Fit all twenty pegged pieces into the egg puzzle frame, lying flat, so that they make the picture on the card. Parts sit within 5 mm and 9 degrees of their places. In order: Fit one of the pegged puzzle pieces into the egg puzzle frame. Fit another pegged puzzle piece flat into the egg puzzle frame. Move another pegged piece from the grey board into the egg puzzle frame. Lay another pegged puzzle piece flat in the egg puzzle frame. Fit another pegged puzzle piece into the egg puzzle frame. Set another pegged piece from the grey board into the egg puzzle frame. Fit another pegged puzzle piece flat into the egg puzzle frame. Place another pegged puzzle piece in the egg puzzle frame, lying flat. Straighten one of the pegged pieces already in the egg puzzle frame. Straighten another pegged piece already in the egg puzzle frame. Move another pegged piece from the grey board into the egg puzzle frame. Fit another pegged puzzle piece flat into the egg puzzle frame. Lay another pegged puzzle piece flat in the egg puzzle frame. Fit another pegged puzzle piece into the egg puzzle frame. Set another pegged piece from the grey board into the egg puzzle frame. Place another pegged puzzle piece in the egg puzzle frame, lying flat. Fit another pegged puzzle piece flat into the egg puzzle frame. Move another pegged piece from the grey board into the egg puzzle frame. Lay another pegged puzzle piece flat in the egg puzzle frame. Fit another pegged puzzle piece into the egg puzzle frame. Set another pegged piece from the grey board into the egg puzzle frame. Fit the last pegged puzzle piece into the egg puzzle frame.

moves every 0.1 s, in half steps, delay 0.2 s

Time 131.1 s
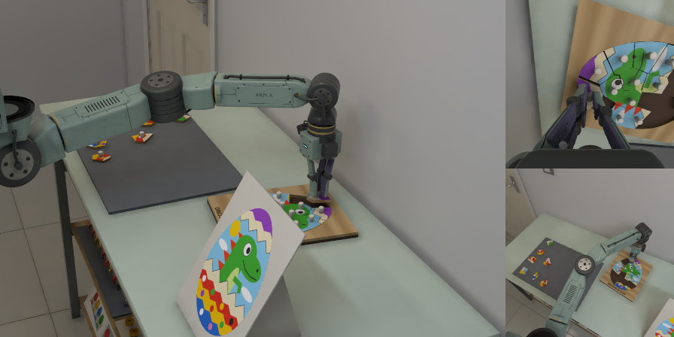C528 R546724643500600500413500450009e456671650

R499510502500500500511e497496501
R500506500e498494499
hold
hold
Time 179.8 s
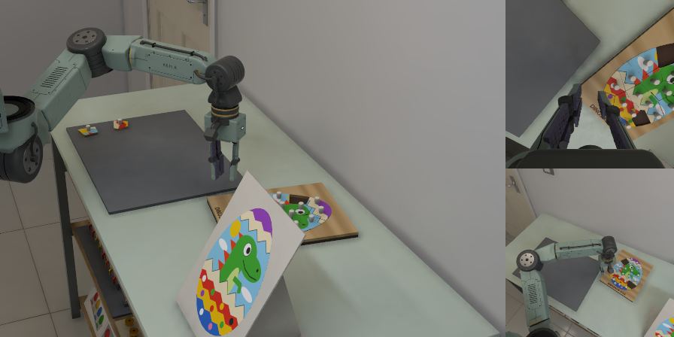C528 R489717651500600500591499459027e408658687

R429500589502494501500e411504517
R431500590500494500500e413506511
R429500589499492502500e416508508
R429500591499492502500e418510504
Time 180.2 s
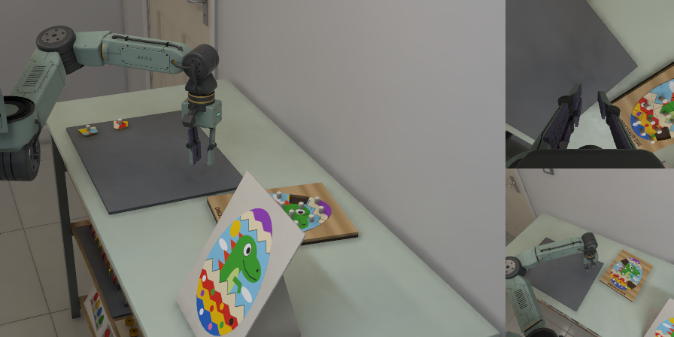C528 R475717670501600500593499463027e389659691

R429500591502492501500e422508499
R429502591502492501500e425506494
R429500589500492500500
R429500591499492502500
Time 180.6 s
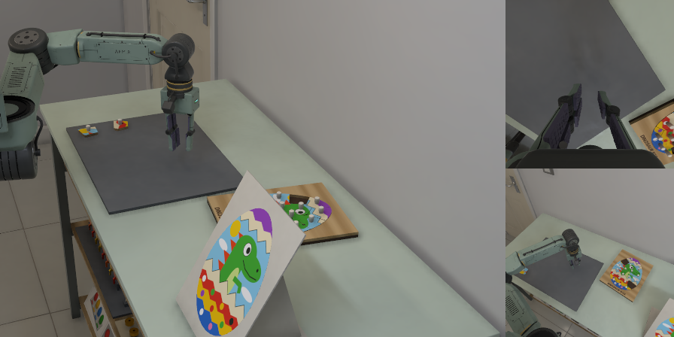C528 R460717688501600500595499469027e371661693

R430500592501492503500e446508491
R431500590502492501500e451504489
R429500591502492501500e453508489
R429500591500492500500e461508490
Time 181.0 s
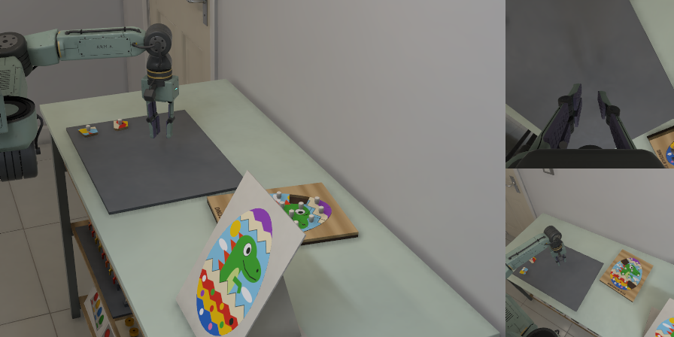C528 R445717707500600500597500474027e358663691

R431500590500492500500e467504490
R429500591502492501500
R430500587502492501500
R436502583502492501500
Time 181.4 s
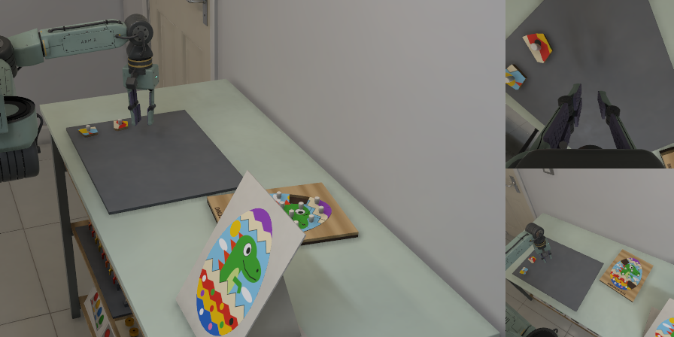C528 R431717726501600499598499480027e350665689

R440506576502492501500e494506500
R451510563502492501500e496500499
R463512548502492501500
R476516530
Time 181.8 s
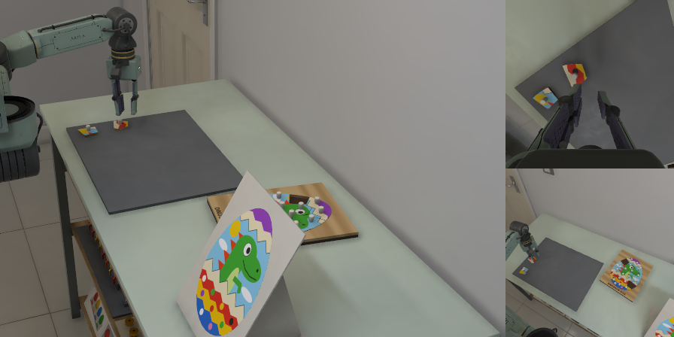C528 R419717741500600500599500485027e346667688

R487518519500496500500
R495516509
R499512504
hold
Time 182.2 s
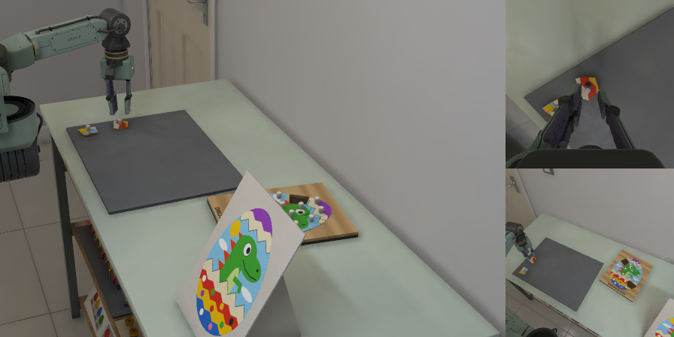C528 R413721749500600500599499489027e346669688

hold
hold
hold
R499514497
R495528496
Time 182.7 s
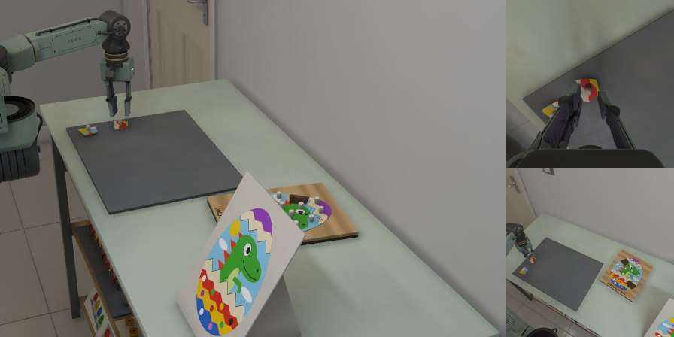C528 R413722749500600500599500489027e346670689

R495532496
R498524499500500500473
R500516500
R502510501
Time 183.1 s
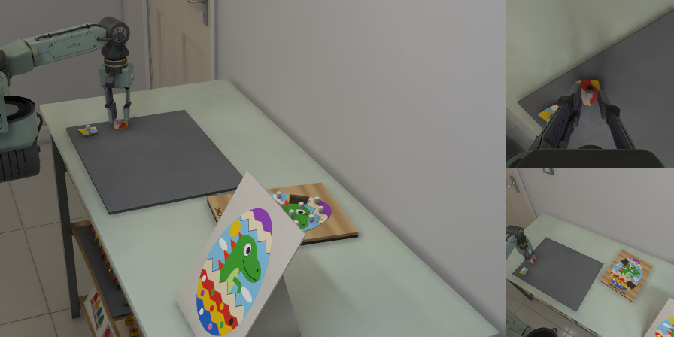C528 R412726749500600500599500489027e345672689

hold
R500502500
hold
hold
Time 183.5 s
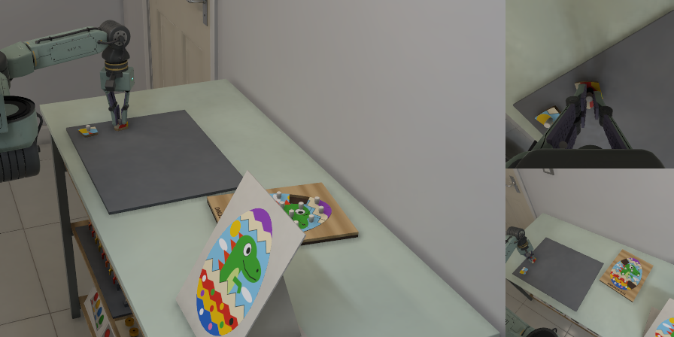C528 R412729749500600500599500489010e345673689

hold
R500500500
hold
hold
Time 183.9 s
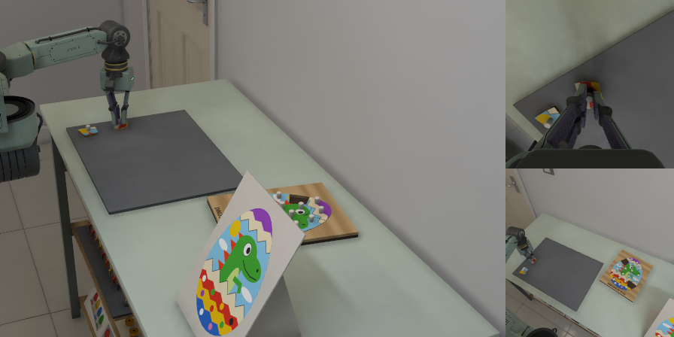C528 R412729749500600500599500489009e345673689

R500480500500508500500
R501462498500516500500e503476497
R508452490500526500500
R516460478500532500500
R528468463500538500500
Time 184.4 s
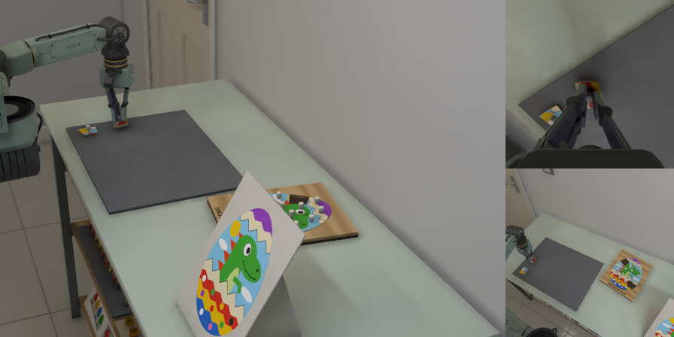C528 R412725749500600500599500484009e345671688

R537476450500540500500
R543486441500540500500e503488499
R549494435500540500500
R550498433500540500500
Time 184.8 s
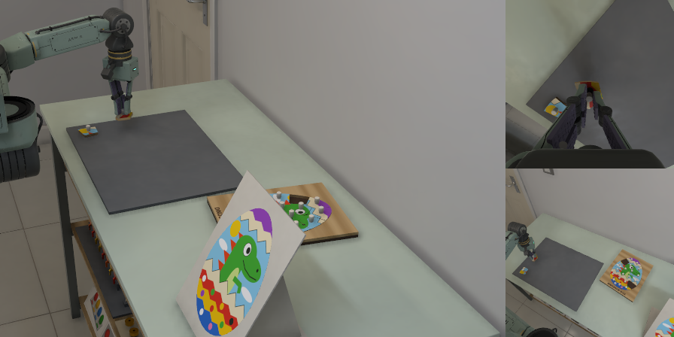C528 R416718743500600500593500463009e345668688

R549500435498540499500
R549500435497540501500e517500506
R550500433498540499500e519498507
R551500431500542500500e521498508
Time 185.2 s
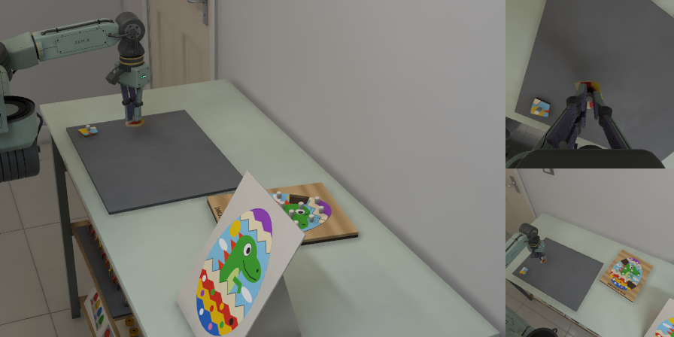C528 R427717728500600501576500435009e347668688

R550500433500542500500e524502509
R549502435500540500500e531500509
R550500433498540499500e533502510
R551498431498540499500e536502511
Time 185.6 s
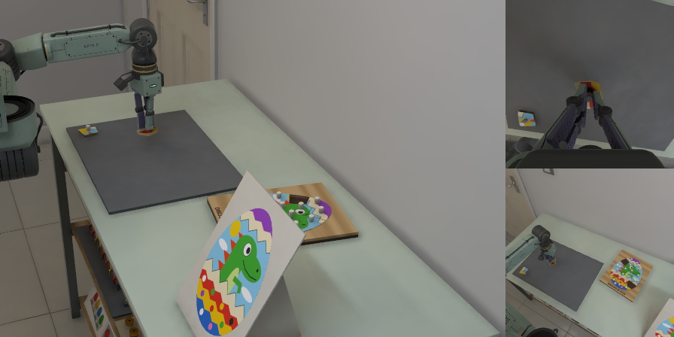C528 R436717716500600501557501418009e351667690

R551500431498540499500e541500511
R550502433500540500500
R547500434500540500500
R550498433500542500500
